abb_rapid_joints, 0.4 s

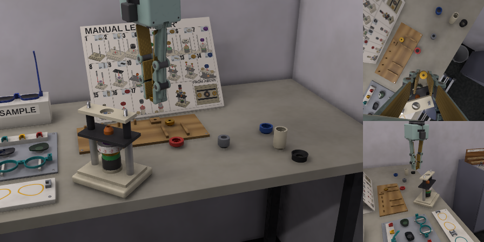R joints -21 38 101 0 40 -153, 766 287 198, 3 1 -100, -9 -100 -1, 26. Torso joints 203. Base. Camera 194 -435 547, 61 67 -42, 74 -67 -1
MoveAbsJ [-21.5,37.7,100.6,-0.4,39.9,-152.8], vmax, fine, tool0;
g_MoveTo 26.0;
Set_torso [202.6];
Set_base [0.0,0.0,0.0];

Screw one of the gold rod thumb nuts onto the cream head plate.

MoveAbsJ [-22.3,31.1,110.1,-0.1,38.9,-160.0], vmax, fine, tool0;
g_MoveTo 0.0;
Set_base [-0.1,0.2,0.0];
